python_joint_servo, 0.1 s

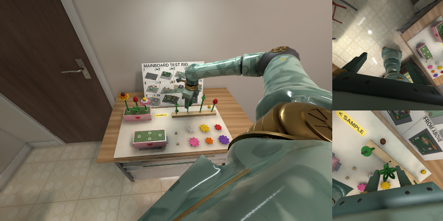R joints 100 76 -118 95 110 -80 25, 415 -491 124, -1 -4 -100, 30 -95 4, 45. L joints 136 36 -110 94 -95 114 -165, 454 189 445, 0 0 -100, 0 -100 0, 110. Torso joints 372. Base. Camera 115 -53 609, 52 -45 -73, -65 -76 0
right.servo_j([1.754, 1.325, -2.064, 1.652, 1.914, -1.399, 0.432])
right.gripper.move(0.045)
left.servo_j([2.382, 0.633, -1.928, 1.647, -1.664, 1.998, -2.875])
left.gripper.move(0.110)
torso.move(0.372)
base.move(0.000, 0.000, 0.000)

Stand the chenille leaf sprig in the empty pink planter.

right.servo_j([1.811, 1.316, -2.036, 1.768, 1.955, -1.508, 0.589])
right.gripper.move(0.041)
left.servo_j([2.381, 0.632, -1.928, 1.645, -1.664, 1.998, -2.876])
